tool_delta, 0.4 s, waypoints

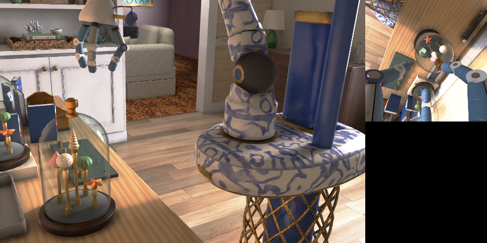R -197 158 845, -10 99 -7, -85 -12 -51, 60, tips 0 -38 147, 33 19 147, -33 19 147. Base. Camera 547, 1 33 94, 100 -4 0

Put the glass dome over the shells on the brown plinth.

R500497499501500500501t500500500i500500500m500500500 B500500500
